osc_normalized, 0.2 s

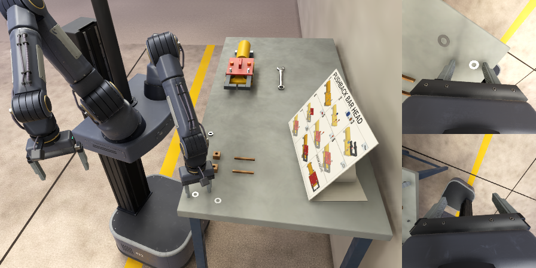R 98 -452 1074, 0 0 -100, -76 -65 0, 110. L 389 -209 835, 0 0 -100, -77 -63 0, 65. Base. Camera 750 -823 1712, -36 67 -65, 90 42 -7

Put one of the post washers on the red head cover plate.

[0.000, 0.000, 0.000, 0.000, 0.000, 0.000, -1.00, 0.000, -0.002, -0.018, 0.000, 0.000, 0.000, -0.18, 0.000, 0.000, 0.000]
